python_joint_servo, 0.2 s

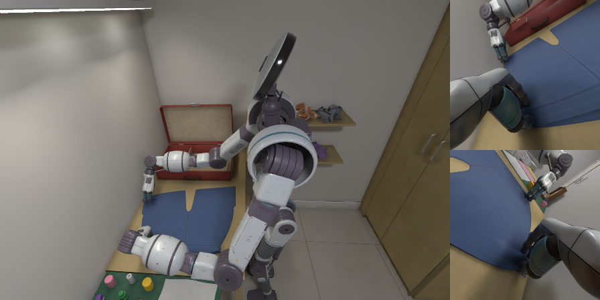R joints 43 12 -14 59 59 -80 -101, 781 -132 23, 30 10 -95, -15 99 5, 17, tips 21 35 153, 29 75 155, 6 70 155. L joints 26 21 -12 86 57 -83 -61, 639 195 22, 0 -1 -100, -31 95 -1, 26, tips 21 -24 153, 30 -72 156, 6 -71 155. Torso joints 569. Base. Camera 121 803 1056, 10 -82 -56, -99 -9 -6
right.servo_j([0.755, 0.202, -0.246, 1.030, 1.033, -1.396, -1.767])
right.gripper.move(0.017)
right.move_thumb(0.021, 0.035, 0.153)
right.move_index(0.029, 0.075, 0.155)
right.move_middle(0.006, 0.070, 0.155)
left.servo_j([0.462, 0.366, -0.212, 1.496, 0.998, -1.444, -1.062])
left.gripper.move(0.026)
left.move_thumb(0.021, -0.024, 0.153)
left.move_index(0.030, -0.072, 0.156)
left.move_middle(0.006, -0.071, 0.155)
torso.move(0.569)
base.move(0.000, 0.000, 0.000)

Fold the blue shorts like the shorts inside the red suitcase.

right.servo_j([0.758, 0.199, -0.247, 1.025, 1.031, -1.392, -1.767])
right.gripper.move(0.008)
right.move_thumb(0.021, 0.040, 0.153)
right.move_index(0.029, 0.069, 0.155)
right.move_middle(0.006, 0.065, 0.155)
left.servo_j([0.466, 0.360, -0.213, 1.487, 1.000, -1.437, -1.068])
left.gripper.move(0.008)
left.move_thumb(0.022, -0.027, 0.153)
left.move_index(0.030, -0.064, 0.154)
left.move_middle(0.006, -0.066, 0.155)
